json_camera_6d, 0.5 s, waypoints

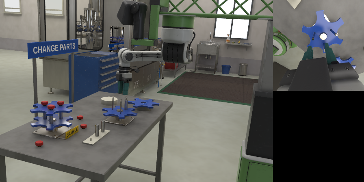R -82 7 1677, -7 97 22, -63 -21 75, 40. Base. Camera 604, 5 -97 -24
{"arm": {"position": [-0.082, 0.007, 1.677], "rotation": [-0.771, 0.080, -0.631, -0.632, -0.213, 0.745], "gripper": 0.040}, "base": [0.000, 0.000, 0.000]}

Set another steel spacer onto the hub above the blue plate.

{"arm": {"position": [-0.170, 0.104, 1.520], "rotation": [-0.774, 0.111, -0.623, -0.631, -0.214, 0.746], "gripper": 0.040}, "base": [0.000, 0.000, 0.000]}
